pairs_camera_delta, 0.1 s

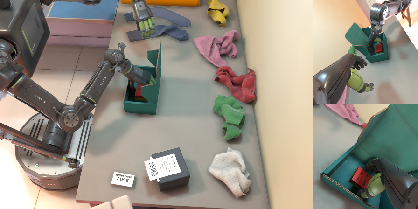R -63 -74 1390, 0 61 79, 100 3 -2, 71, tips 15 4 124, 21 90 126, 4 90 125, -12 91 122, -27 92 108. L -69 -334 1439, 6 72 69, -37 -63 69, 60, tips 15 -9 125, 21 -85 125, 4 -85 126, -13 -84 122, -27 -87 110. Base. Camera 1853, 0 -61 -79

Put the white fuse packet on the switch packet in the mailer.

R: position x=-3 y=-20 z=-26 grip=-1 thumb thumb_x=+0 thumb_y=+0 thumb_z=+0 index index_x=+0 index_y=-1 index_z=+0 middle middle_x=+0 middle_y=+0 middle_z=+0 ring ring_x=+0 ring_y=+0 ring_z=+0 little little_x=-1 little_y=+0 little_z=+0 | L: position x=+0 y=+0 z=+0 grip=+1 thumb thumb_x=+0 thumb_y=+0 thumb_z=+0 index index_x=+0 index_y=+0 index_z=+0 middle middle_x=+0 middle_y=+1 middle_z=-1 ring ring_x=+0 ring_y=+0 ring_z=+0
